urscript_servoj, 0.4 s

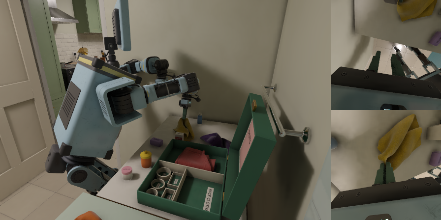R joints 127 14 -115 73 -67 87 109, 534 -114 880, -26 -15 -95, -79 -54 30, 4. L joints 126 17 -83 101 -81 97 30, 447 22 1014, 1 0 -100, -82 -58 0, 29. Torso joints 395. Base. Camera -236 -1012 1389, 53 77 -36, 82 -57 0
servoj([2.2192, 0.2420, -2.0073, 1.2770, -1.1690, 1.5265, 1.9020]) # right
rq_move(246) # right
servoj([2.1958, 0.3007, -1.4494, 1.7618, -1.4131, 1.7006, 0.5215]) # left
rq_move(188) # left
set_torso([0.395])
set_base([0.000, 0.000, 0.0000])

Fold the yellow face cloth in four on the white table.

servoj([2.0713, 0.0088, -2.0324, 0.8203, -1.1685, 1.6355, 1.7179]) # right
rq_move(255) # right
servoj([2.1954, 0.3015, -1.4491, 1.7624, -1.4130, 1.7001, 0.5213]) # left
set_base([0.000, 0.000, -0.0001])
